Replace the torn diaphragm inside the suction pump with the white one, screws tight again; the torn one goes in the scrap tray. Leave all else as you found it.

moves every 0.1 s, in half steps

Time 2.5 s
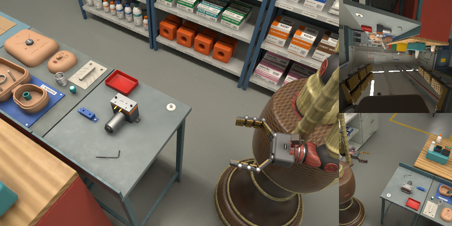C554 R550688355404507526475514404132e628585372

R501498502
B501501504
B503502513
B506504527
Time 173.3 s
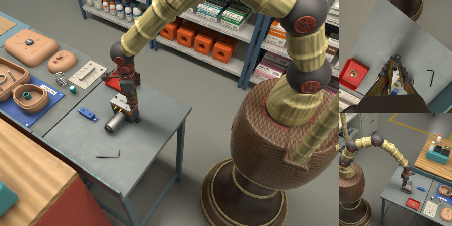C554 R461727422500600500506500400015e535582409

R504498502500492500500
R502498506500450500500
R501498507500408500500
R499496506500388500500
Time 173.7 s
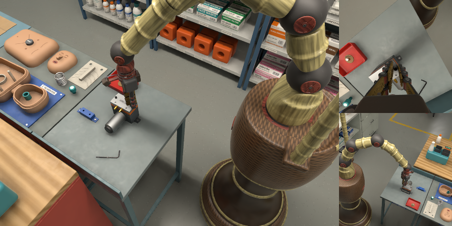C554 R461727423500600500550500413015e535582410

R499496506500384500500
R498496504500382500500
R497496503500382500500
R497496503500384500500
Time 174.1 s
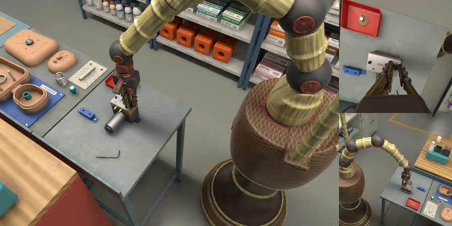C554 R460727424500600500596500472015e534583410

R497496500500384500500
R497496500500384500500
R499496498500382500500
R497498497500382500500
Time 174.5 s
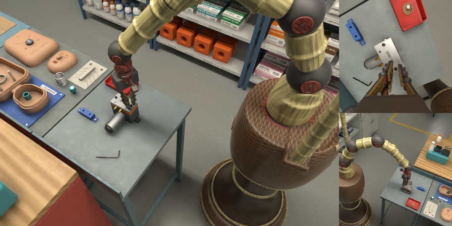C554 R458727424500600500577500564015e534583410

R499498496500384500500
R501496494500384500500
R502496496500384500500
R502496496500384500500
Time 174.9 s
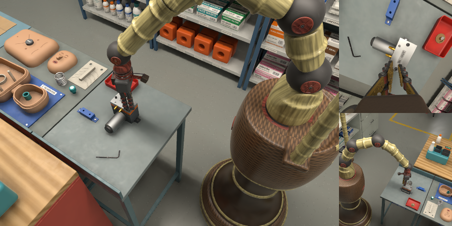C554 R458727422500600500501500600015e533583409

R503498495500382500500
R506498495500382500500
R507496497500384500500
R507496497500384500500
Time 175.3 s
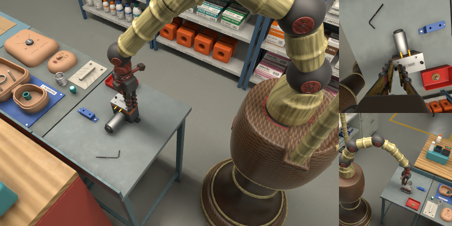C554 R459727421500600500431500572015e533583409

R506496498500384500500
R507496499500384500500
R508496501500382500491
R510496502500382500500
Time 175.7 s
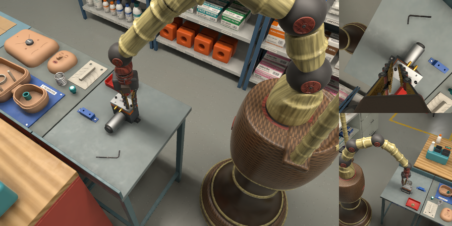C554 R460727421501600500402501482015e534583409

R510496502498392501500
R507496502498432501500
hold
hold
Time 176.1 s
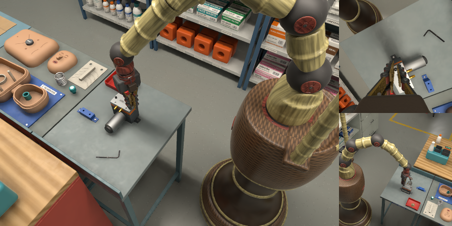C554 R460727421500600499417500445008e534582409

R501498502500500500500
hold
R501498502501500502497
hold
R501498502500500500500
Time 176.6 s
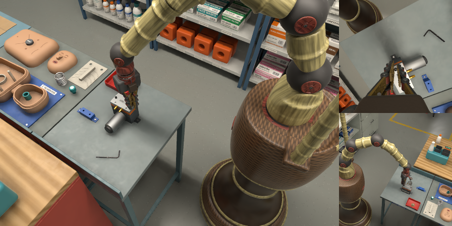C554 R461727421500600500417500445008e534582409

hold
hold
R500498500500548500500
R497498500500598500500
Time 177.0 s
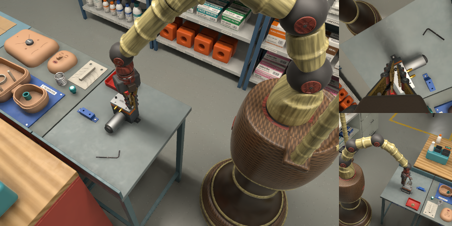C554 R460727421500600500410500456008e534583409

R497498500500616500500
R497498503501612502500
R498498501501584502500
R501498502498556501500
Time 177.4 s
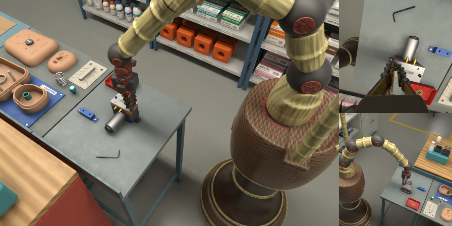C554 R459727421500600500405500531008e534583408

R503498503498542501500
R503498503500538500500
R503498503500538500500
R503498503500544500500
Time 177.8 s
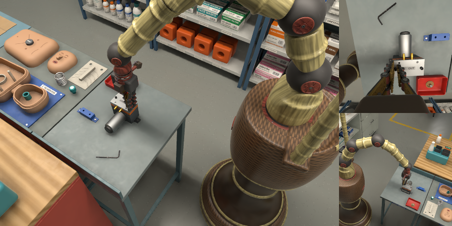C554 R458727421500600500417500555008e533583409

R503498503500570500500
R501498504500598500500
R502498506500614500500
R502498506500612500500
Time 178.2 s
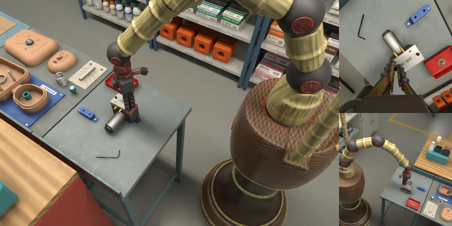C554 R458727422500600500462500592008e533583409

R504498505500584500500
R505498503500556500500
R506498501500542500500
R506498501500538500500
